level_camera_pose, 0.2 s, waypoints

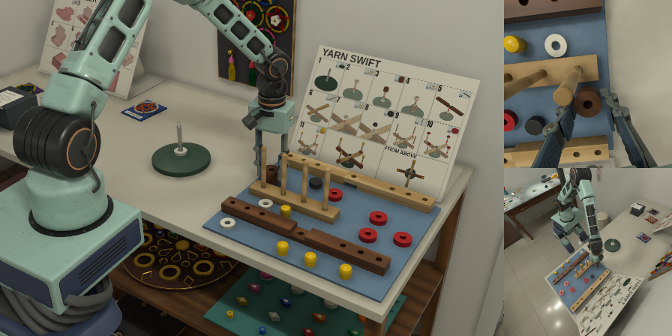R 47 781 1226, 1 100 1, -91 1 41, 40. Base. Camera 1610, 0 54 84, 100 0 0
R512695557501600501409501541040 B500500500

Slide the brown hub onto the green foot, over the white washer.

R504690559501600500409501541035 B499500500
